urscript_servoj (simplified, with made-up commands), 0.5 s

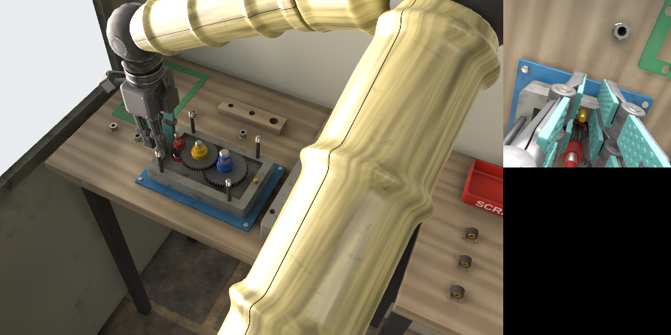R joints 122 22 52 108 -65 -61 -6, 676 -7 54, -1 -1 -100, 97 -25 0, 16. Torso joints 536. Camera 116 -295 707, 62 12 -77, 20 -98 0
servoj([2.1369, 0.3892, 0.9141, 1.8920, -1.1422, -1.0646, -0.1018])
rq_move(218)
set_torso([0.536])

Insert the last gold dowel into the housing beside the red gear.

servoj([2.1570, 0.3953, 0.9260, 1.8888, -1.1189, -1.0842, -0.1146])
rq_move(217)
set_torso([0.535])
